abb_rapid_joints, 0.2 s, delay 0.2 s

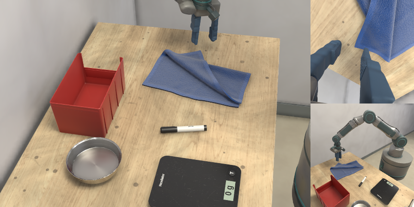R joints -2 53 80 8 46 13, 692 46 961, 3 10 -99, 29 95 10, 49. Torso joints 293. Camera -342 812 1867, 63 -36 -68, -53 -85 -5
MoveAbsJ [-1.8,52.7,79.6,7.9,45.8,13.5], vmax, fine, tool0;
g_MoveTo 49.0;
Set_torso [293.1];

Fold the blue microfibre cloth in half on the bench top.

MoveAbsJ [-3.2,56.2,78.7,8.1,43.1,16.1], vmax, fine, tool0;
